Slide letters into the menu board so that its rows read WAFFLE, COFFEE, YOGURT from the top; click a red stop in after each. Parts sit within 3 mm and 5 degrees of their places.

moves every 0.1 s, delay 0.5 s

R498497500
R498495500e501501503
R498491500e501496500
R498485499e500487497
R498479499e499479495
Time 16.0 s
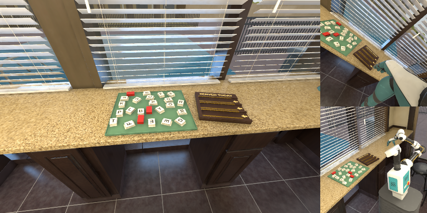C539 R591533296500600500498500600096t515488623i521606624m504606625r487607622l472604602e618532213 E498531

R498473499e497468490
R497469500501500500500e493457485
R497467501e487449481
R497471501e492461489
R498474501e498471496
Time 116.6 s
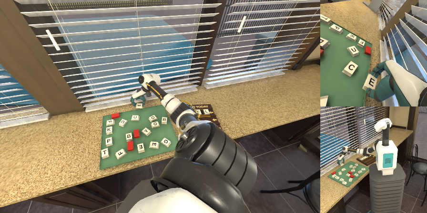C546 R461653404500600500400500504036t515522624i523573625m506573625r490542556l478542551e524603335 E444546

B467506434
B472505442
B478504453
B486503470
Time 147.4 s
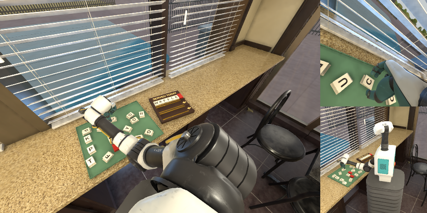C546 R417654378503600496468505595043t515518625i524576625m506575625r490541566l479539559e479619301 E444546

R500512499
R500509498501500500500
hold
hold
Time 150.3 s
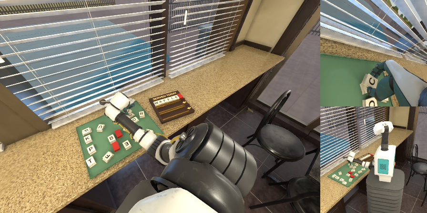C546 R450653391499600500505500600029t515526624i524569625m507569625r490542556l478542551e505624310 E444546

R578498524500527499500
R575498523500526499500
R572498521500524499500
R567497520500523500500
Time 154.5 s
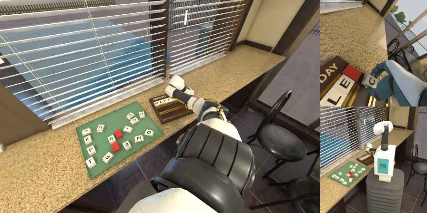C546 R545656419501600500592499539029t515526624i524569625m506569625r490543556l478542551e550597332 E444546

hold
R500499499500501499500
R500500499
R500502499
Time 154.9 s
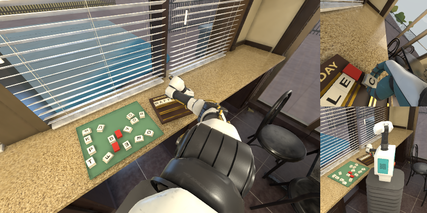C546 R545657419501600500592499539029t515526624i524569625m506569625r490543556l478542551e550597331 E444546

R499504499
R499504498
R499503498
hold
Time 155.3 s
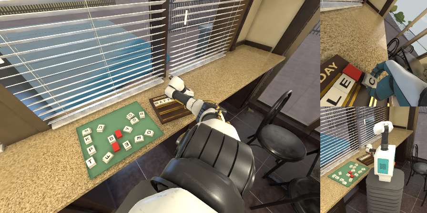C546 R545658419502600500592498538029t515526624i524569625m506569625r490543556l478542551e548598332 E444546

hold
hold
Rt500509498i500496499m500496499
Rt499500500i500499500m500499500
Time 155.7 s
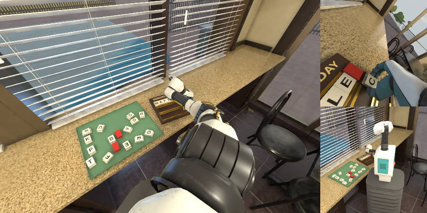C546 R545660419502600500592498538029t515526624i524569625m506569625r490543556l478542551e546600331 E444546

Rt500498500i500502500m500502500
Rt500496500i500504500m500504500
Rt501496500i500505500m500505500
Rt500496500i500503500m500503500r500499501l500500501
Rm500501500r500498504l500498504
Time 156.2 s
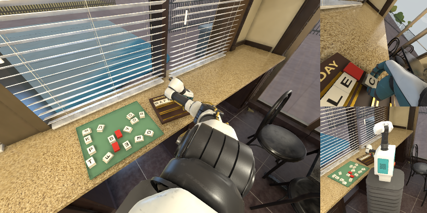C546 R545660419502600500592498538030t515524625i524570625m506570625r490543556l478542551e546600331 E444546

Rl500499503
Rr500498506l501498505
R498497498r500500504l500500503
R495497496r500500504l500500503
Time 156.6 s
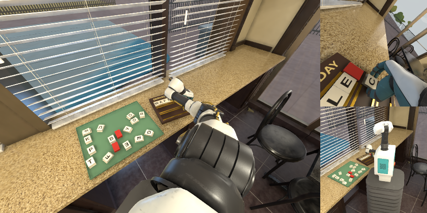C546 R545660419502600500592498538040t515520625i524575625m506575625r490543556l478542551e546600331 E444546

R490497494r500500502
R484498492r500500502l501500502
R480498490r500500502
R478498489
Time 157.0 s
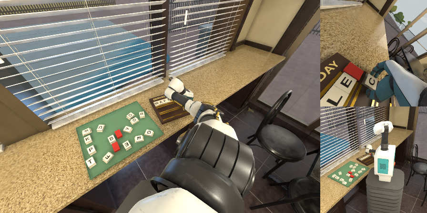C546 R545660419502600500592498538041t515519625i524575625m506575625r490541562l478540556e546600331 E444546

R479498490r500499501l500499501
R482497491
R487495493
R492488496
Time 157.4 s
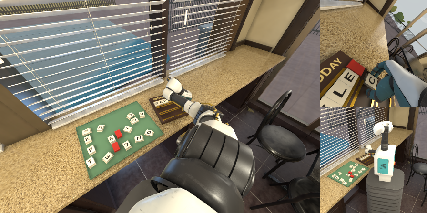C546 R540660417502600500592498538041t515519625i524575625m506575625r490541565l479540559e545601330 E444546

R496482497
R494480497500496500500
R488485495500491500500
R477492491499483500500
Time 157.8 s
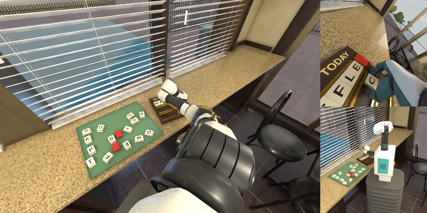C546 R533659414502600500592498538041t515519625i524575625m506575625r490540566l478539560e543604329 E444546

R465496487500476500500
R454498484500469501500
R444499481500462501500
R437498479499457501500
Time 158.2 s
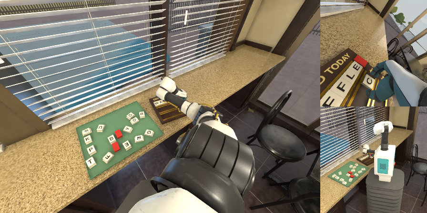C546 R530653413502600501590498543041t515519625i524575625m506575625r490540566l478539560e547601330 E444546

R432499477499453500500
R429499476500451500500
R427499476500450501500
R427499476500450501500
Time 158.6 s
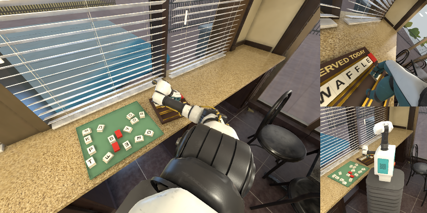C546 R514653408501600501567499574041t515519625i524575625m506575625r490540566l478539560e550604326 E444546

R429499477499451501500
R432500478499453501500
R437501480499457501500
R446503482500463501500
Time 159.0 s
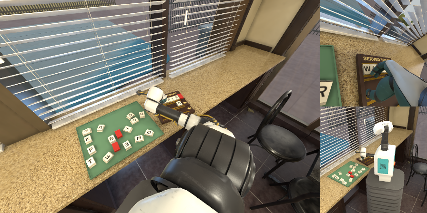C546 R487653399501600501509499600041t515519625i524575625m506575625r490540566l478539560e545612320 E444546

R455505485500469501500
R467505489500477501500
R479504493500486501500
R490502496500493500500
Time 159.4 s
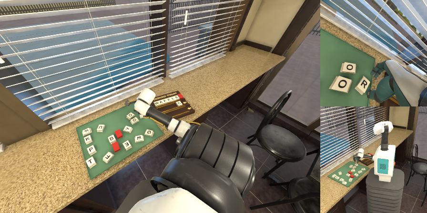C546 R462653392501600500449500586041t515519625i524575625m506575625r490540566l478539560e532619317 E444546

R497500497500497500500
R499498498
hold
hold
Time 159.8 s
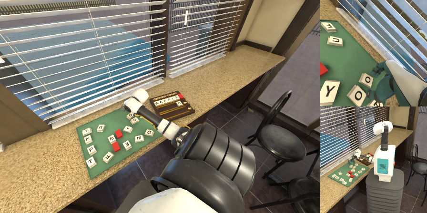C546 R448655387500600500424500565041t515519625i524575625m506575625r490540566l478539560e522621316 E444546

hold
hold
R501499500
hold
hold
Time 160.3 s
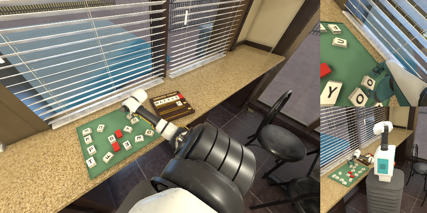C546 R447656387500600500422500563041t515519625i524575625m506575625r490540566l478539560e521621316 E444546

hold
R500499501
R500501503
R499504505
R499508506
R499510504
R500511501500501500500
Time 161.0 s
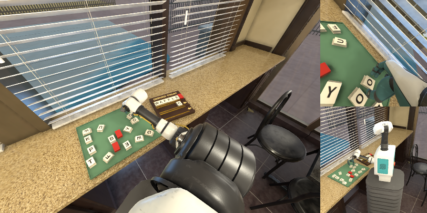C546 R447656387500600500422500563041t515519625i524575625m506575625r490540566l478539560e521621316 E444546

R500509499
R500506498
R500503499
hold
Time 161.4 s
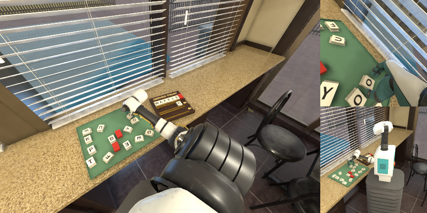C546 R447659390500600500422500563041t515519625i524575625m506575625r490540566l478539560e520621317 E444546

hold
hold
Rt500507500i500494500m500494500
Rt500503500i500499500m500499500
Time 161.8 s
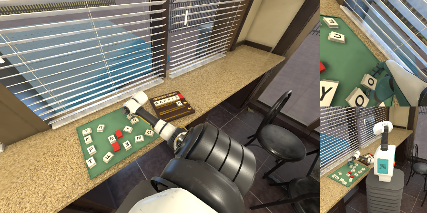C546 R447663390500600500423500564041t515519625i524575625m506575625r490540566l478539560e519622316 E444546

Rt501508498i499496499m500497499r500500499l501500499
Rt501514497i499493499m500494498r500500497l501500497
Rt501517496i499491499m500491498
R500498498r500500497l501500497
R500497498t501515496i499491498m500492498r500500497l501500497
R500491498t501516496r500500497
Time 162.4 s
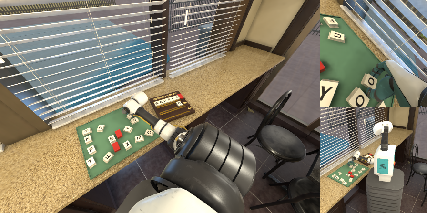C546 R447663390500600500423500564034t515523625i524572625m506572625r490540566l478539560e519622316 E444546

R500484499r500500497l500500498
R503477500500501500500i499492498r500500497l500500498
R507474501500504500500
R517479504500510500500
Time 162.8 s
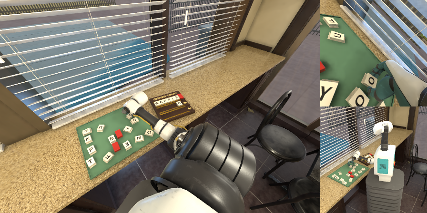C546 R447663390500600500423500564029t515526624i524570626m506570625r490540562l479539556e519622316 E444546

R529487508500517500500t502516496r499501499l500501499
R542494512500525500500
R552497515500531500500
R562498518500537500500r500501499l500501499
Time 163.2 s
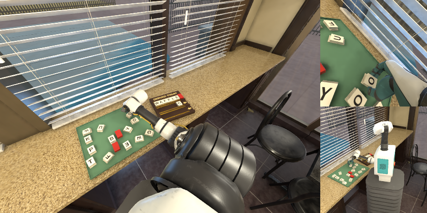C546 R448657390500600500423500564029t515526624i524569625m507570625r491540559l479539553e521620318 E444546

R569498520500541499500
R574498522500545499500
R577498523500547500500r500501499l500501499
R579499524500548500500
